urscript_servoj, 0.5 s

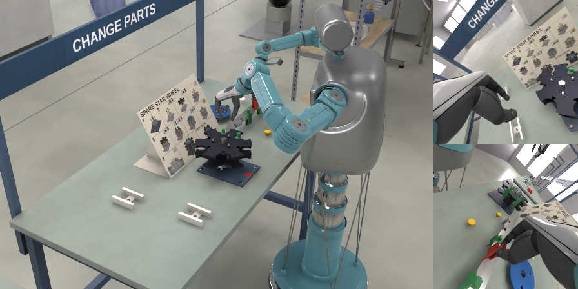R joints 70 72 -75 108 108 -57 -50, 411 -277 138, 0 0 -100, 25 97 0, 0, tips 16 37 124, 16 59 125, 6 45 64. L joints 118 77 -85 132 82 -86 55, 401 300 346, 0 0 -100, -100 0 0, 14, tips 15 -27 124, 15 -67 125, 7 -44 74. Torso joints 371. Base. Camera -26 2002 1348, 22 -81 -54, -96 -27 1
servoj([1.2157, 1.2647, -1.3097, 1.8933, 1.8821, -0.9958, -0.8686]) # right
rq_move(255) # right
set_thumb([0.016, 0.037, 0.124]) # right
set_index([0.016, 0.059, 0.125]) # right
set_middle([0.006, 0.045, 0.064]) # right
servoj([2.0661, 1.3427, -1.4922, 2.3066, 1.4305, -1.4939, 0.9683]) # left
rq_move(219) # left
set_thumb([0.015, -0.027, 0.124]) # left
set_index([0.015, -0.067, 0.125]) # left
set_middle([0.007, -0.044, 0.074]) # left
set_torso([0.371])
set_base([0.000, 0.000, 0.0000])

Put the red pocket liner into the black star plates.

servoj([1.4451, 1.1946, -1.2460, 2.0164, 1.8851, -1.1573, -0.5487]) # right
set_thumb([0.018, 0.064, 0.111]) # right
set_index([0.021, 0.032, 0.112]) # right
set_middle([0.006, 0.045, 0.063]) # right
servoj([2.0668, 1.3427, -1.4915, 2.3065, 1.4314, -1.4947, 0.9681]) # left
set_thumb([0.015, -0.026, 0.125]) # left
set_index([0.015, -0.067, 0.126]) # left
